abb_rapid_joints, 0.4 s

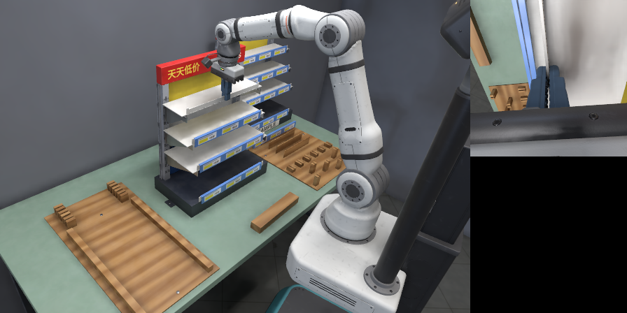R joints 10 20 90 -3 69 93, 587 -109 387, 1 -6 -100, 98 -20 3, 2. Torso joints 450. Base. Camera -20 883 937, 40 -72 -57, -84 -53 8
MoveAbsJ [10.4,19.7,89.8,-3.4,69.1,92.6], vmax, fine, tool0;
g_MoveTo 2.5;
Set_torso [450.2];
Set_base [0.0,0.0,0.0];

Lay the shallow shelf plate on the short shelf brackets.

MoveAbsJ [10.4,20.1,91.1,-3.4,67.2,92.8], vmax, fine, tool0;
g_MoveTo 0.2;
Set_base [0.1,0.0,0.0];
